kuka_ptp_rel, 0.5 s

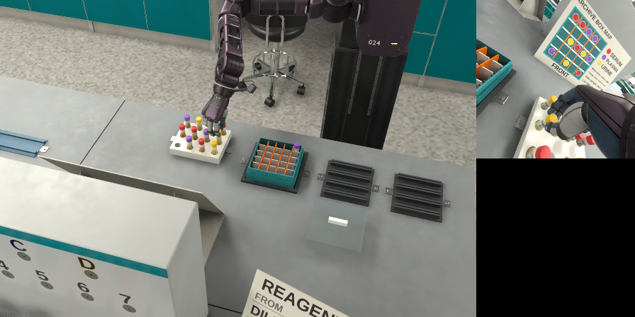R joints 64 93 -80 101 60 -46 48, 428 -495 76, 0 0 -100, 91 -42 0, 11, tips 13 27 105, 21 50 106, 5 50 106, -8 34 52, -17 33 47. Torso joints 667. Base. Camera 1581 -300 1158, -69 -8 -72, -11 99 -1

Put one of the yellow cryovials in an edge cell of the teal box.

PTP_REL {A1 4.21, A2 0.74, A3 8.28, A4 8.97, A5 4.24, A6 -12.42, A7 -2.43}
GRIP(0.0)
SET_thumb({thumb_x 0.2, thumb_y 1.2, thumb_z -0.3})
SET_index({index_x -0.9, index_y -1.8, index_z -0.4})
SET_ring({ring_x 0.1, ring_y -0.1, ring_z -1.6})
SET_little({little_x -1.1, little_y 0.1, little_z -2.5})
